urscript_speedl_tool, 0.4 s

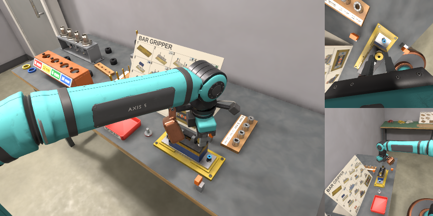R 77 544 432, 0 100 0, 12 0 -99, 28. Camera 666, -6 68 73, 100 9 0

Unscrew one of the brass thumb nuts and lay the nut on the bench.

speedl(in_tool([-0.001, -0.001, -0.005, -0.01, -0.01, 1.90]), a=5)
rq_move(190)
